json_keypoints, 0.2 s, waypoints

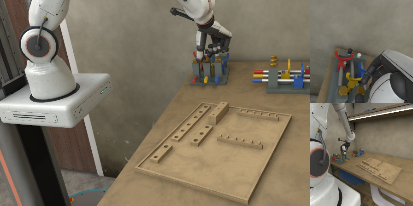R 501 408 103, -19 6 -98, 35 94 -1, 14, tips 25 42 154, 25 92 156, 9 62 105, -14 57 94, -30 55 84. Base. Camera 798 -847 541, -36 83 -42, 93 34 -13
{"arm": {"points": [524.0, 400.5, 221.1, 495.4, 392.0, 103.6, 507.1, 423.5, 103.3], "thumb": [24.5, 42.0, 154.2], "index": [24.7, 92.0, 156.5], "middle": [8.5, 61.8, 104.9], "ring": [-14.3, 56.9, 94.1], "little": [-30.2, 55.3, 84.4]}, "base": [0.0, 0.0, 0.000]}

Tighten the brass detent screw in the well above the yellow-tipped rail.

{"arm": {"points": [525.6, 407.2, 220.4, 499.9, 391.0, 103.1, 502.8, 424.9, 102.7], "thumb": [23.7, 41.2, 155.0], "index": [24.7, 91.6, 156.3], "middle": [8.4, 62.2, 104.1], "ring": [-14.4, 57.9, 92.7], "little": [-29.8, 55.2, 84.4]}, "base": [-0.2, -0.2, 0.000]}
